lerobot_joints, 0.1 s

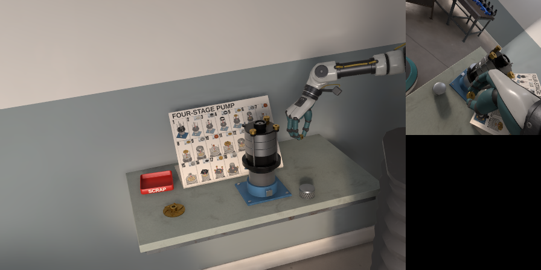R joints -10 67 98 92 -56 -47, 384 -452 206, -1 0 -100, 70 71 -1, 13, tips 15 32 124, 23 60 125, 6 59 125, -10 43 56, -22 42 51. Torso joints 446. Base. Camera 259 943 880, 30 -85 -43, -95 -29 -9
{"j1.pos": -9.5, "j2.pos": 67.1, "j3.pos": 97.8, "j4.pos": 92.3, "j5.pos": -56.3, "j6.pos": -47.3, "grip.pos": 14, "thumb_x.pos": 14.6, "thumb_y.pos": 31.6, "thumb_z.pos": 123.8, "index_x.pos": 23.5, "index_y.pos": 60.5, "index_z.pos": 125.1, "middle_x.pos": 6.1, "middle_y.pos": 59.4, "middle_z.pos": 125.3, "ring_x.pos": -9.8, "ring_y.pos": 43.4, "ring_z.pos": 55.6, "little_x.pos": -21.6, "little_y.pos": 41.6, "little_z.pos": 51.0, "t1.pos": 446.4, "forward.pos": 0.0, "left.pos": 0.0, "turn_left.pos": 0.0}

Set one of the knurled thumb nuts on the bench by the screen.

{"j1.pos": -19.7, "j2.pos": 61.6, "j3.pos": 101.1, "j4.pos": 70.8, "j5.pos": -40.2, "j6.pos": -20.5, "grip.pos": 0, "thumb_x.pos": 15.6, "thumb_y.pos": 47.4, "thumb_z.pos": 118.7, "index_x.pos": 22.0, "index_y.pos": 51.6, "index_z.pos": 122.2, "middle_x.pos": 5.8, "middle_y.pos": 51.7, "middle_z.pos": 122.2, "ring_x.pos": -10.0, "ring_y.pos": 43.7, "ring_z.pos": 55.4, "little_x.pos": -21.3, "little_y.pos": 41.6, "little_z.pos": 51.0, "t1.pos": 446.4, "forward.pos": 0.0, "left.pos": 0.0, "turn_left.pos": 0.0}
